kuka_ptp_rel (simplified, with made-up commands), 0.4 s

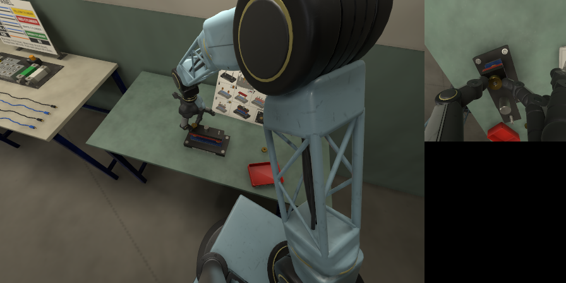R joints -58 33 4 103 -3 44 72, 374 580 146, 0 0 -100, 99 -14 0, 23, tips 0 -25 175, 30 110 168, 0 22 178, -30 110 168. Torso joints 486. Camera -3 239 821, 43 27 -86, 53 -85 0

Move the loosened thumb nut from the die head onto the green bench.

PTP_REL {A1 5.65, A2 0.25, A3 7.50, A4 0.18, A5 -5.87, A6 0.35, A7 -26.63}
GRIP(8.2)
SET_index({index_x 0.0, index_y -9.7, index_z 5.5})
SET_ring({ring_x 0.0, ring_y -9.9, ring_z 6.6})
